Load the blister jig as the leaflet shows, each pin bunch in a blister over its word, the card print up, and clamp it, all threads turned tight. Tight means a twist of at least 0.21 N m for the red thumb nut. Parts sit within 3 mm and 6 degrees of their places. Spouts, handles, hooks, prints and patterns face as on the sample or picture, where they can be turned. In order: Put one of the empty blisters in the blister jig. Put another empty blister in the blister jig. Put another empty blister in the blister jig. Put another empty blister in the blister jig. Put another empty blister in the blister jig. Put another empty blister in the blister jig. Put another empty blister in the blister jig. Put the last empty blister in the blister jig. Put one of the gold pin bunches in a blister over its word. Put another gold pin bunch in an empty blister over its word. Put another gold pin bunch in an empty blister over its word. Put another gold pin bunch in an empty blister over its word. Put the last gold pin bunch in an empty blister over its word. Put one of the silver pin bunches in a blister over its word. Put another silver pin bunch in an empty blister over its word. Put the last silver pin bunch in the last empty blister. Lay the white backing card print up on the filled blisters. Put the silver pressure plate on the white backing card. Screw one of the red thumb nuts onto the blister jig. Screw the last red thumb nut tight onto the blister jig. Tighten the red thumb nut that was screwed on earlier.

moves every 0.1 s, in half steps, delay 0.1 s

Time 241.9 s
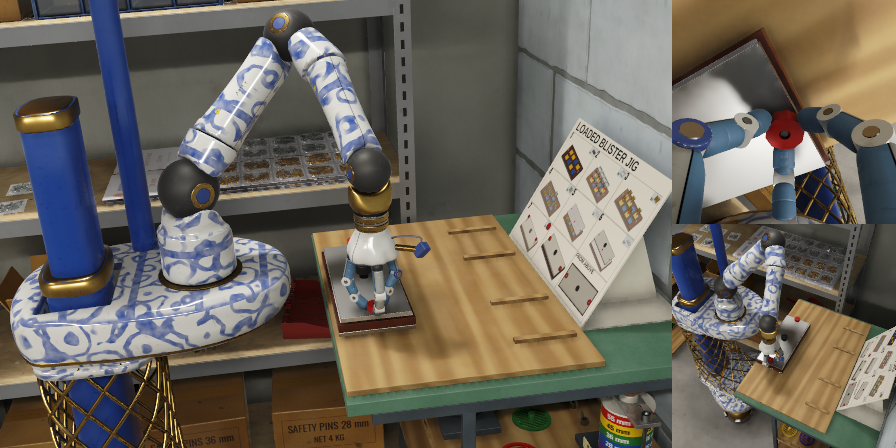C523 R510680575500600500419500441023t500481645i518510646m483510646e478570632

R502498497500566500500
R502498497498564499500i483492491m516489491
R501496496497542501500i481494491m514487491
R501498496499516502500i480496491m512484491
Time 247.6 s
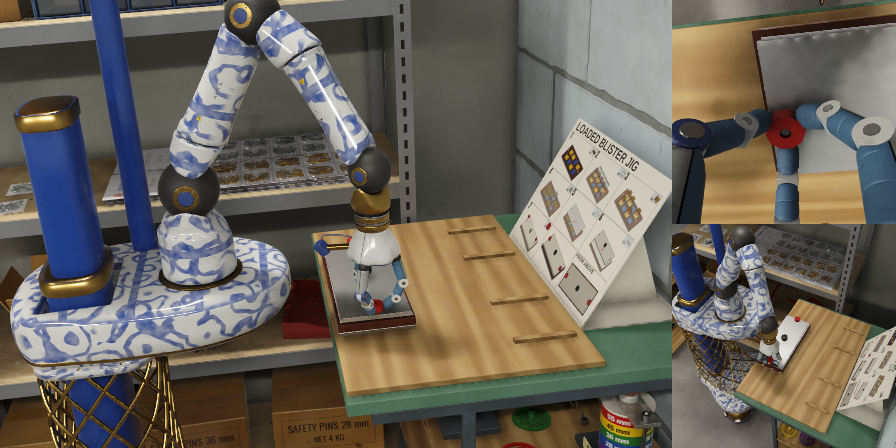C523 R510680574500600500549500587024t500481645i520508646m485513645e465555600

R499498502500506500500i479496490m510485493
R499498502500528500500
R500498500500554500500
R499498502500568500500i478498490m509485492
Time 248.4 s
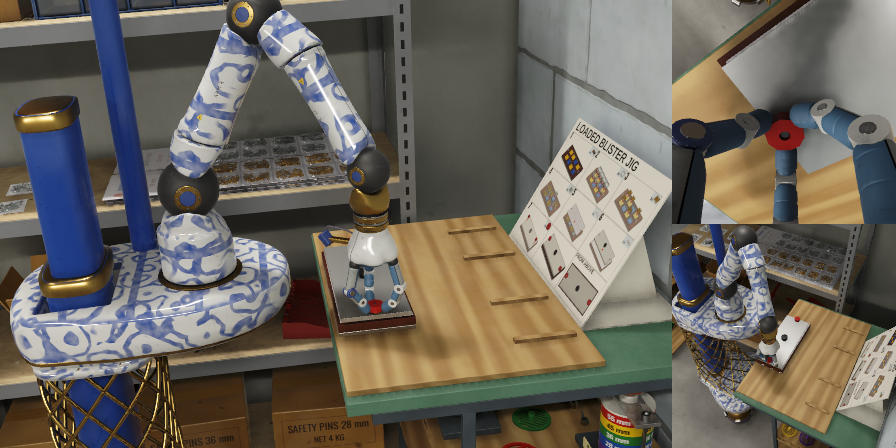C523 R510680574500600500584500554022t500482645i518503645m484512645e465555603

hold
R503498499500506500500t501511495i478508492m510482492
R503498499500530500500
R503498499500556500500t501510495m509480492
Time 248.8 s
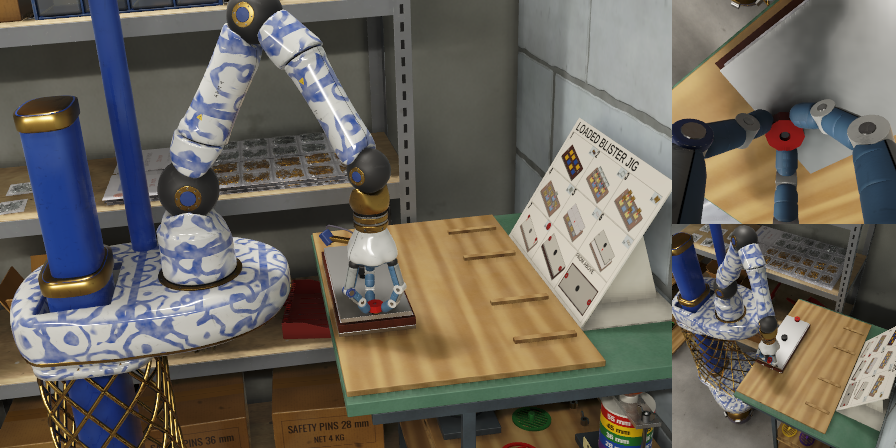C523 R509680574500600500588500547022t500482645i518503645m484513645e466555603

R504498498500568500500
R504498498498566499500e507506522
R504498498498544499500
Rt501511495m507477491
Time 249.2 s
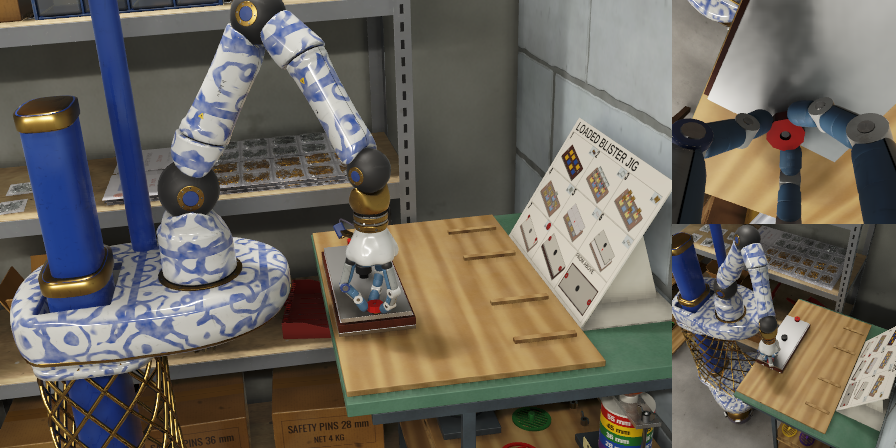C523 R510680575500600500600500509022t500482645i518503645m484513645e467556607

hold
hold
R502498497500530500500
R503498495500558500500
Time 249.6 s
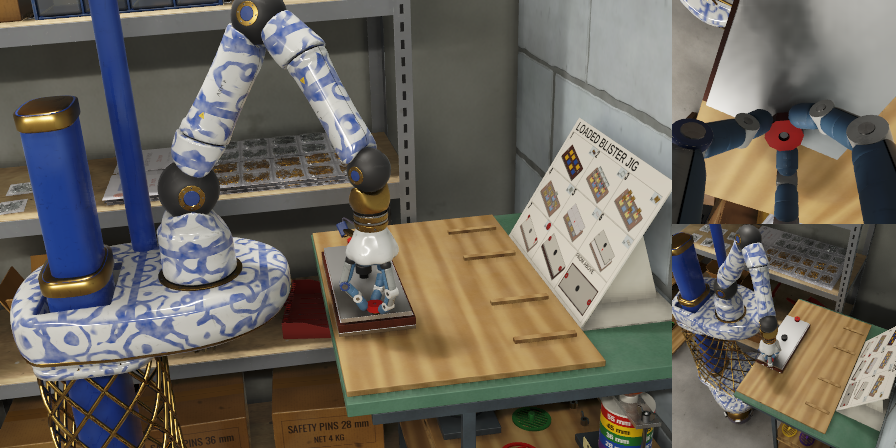C523 R510680575500600500600500500022t500482645i518503645m484513645e467556608

R503498495500570500500
R502498497500566500500
R502498497500544500500
hold
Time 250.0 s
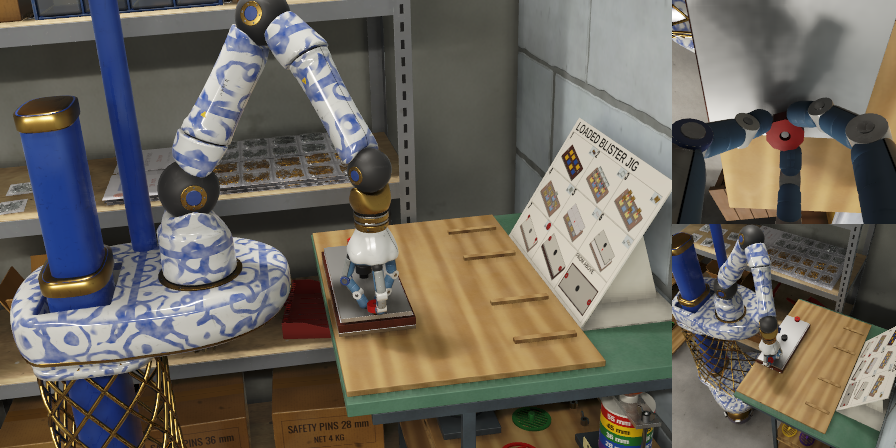C523 R510680575499600500592501461023t500482645i519500644m486516645e468557610

hold
R503498495t501512494
Rt501509496i484506495m508483494
Rt500503499i495501499m503495499
Rt500499500i500501500m499500500
Rt500499500i500502500m498500500
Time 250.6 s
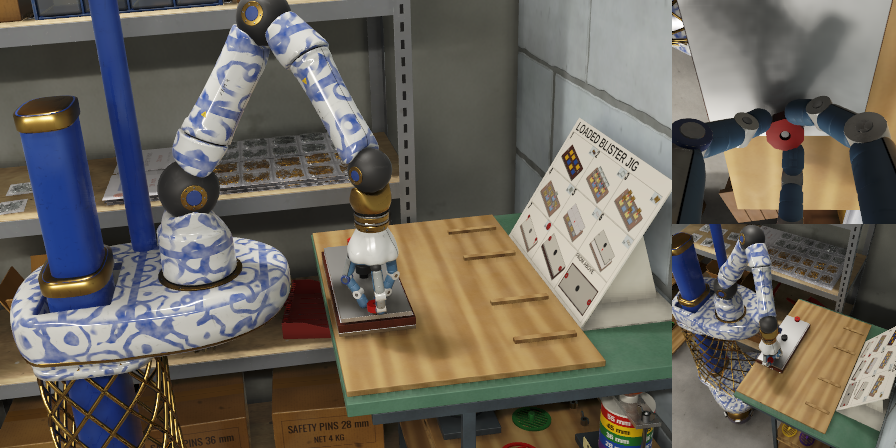C523 R510680574499600500591501459025t500480646i520498645m487517645e468557610

Rt500499500i500503500m496500500
Rt500499499i501504500m496501500
R501498498498502499500t500495500i505507501m494502501
Rt500489500i509513501m490501501
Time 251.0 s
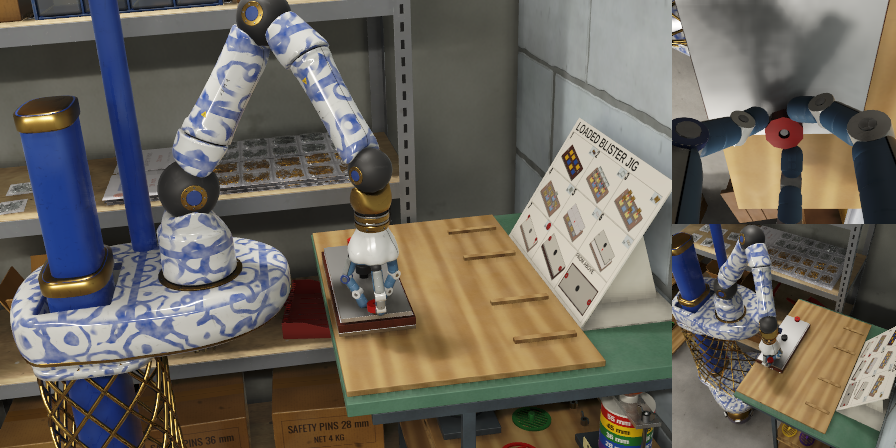C523 R510679574500600500591500458032t500477646i523501645m483518645e468557611

R500500500t500489500i507517501m491499501
Rt500494501i503511501
Rt500499501i500505501m496499501
hold
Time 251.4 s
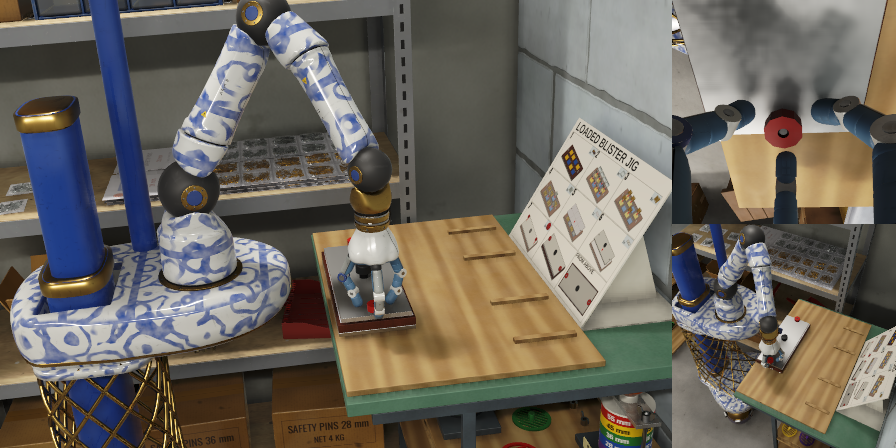C523 R510679574500600500591500458049t500467647i529516646m473517646e468557611

R500498500
R500488500i499500500
R500478500
R499466504500494500500
R499460512500484500500
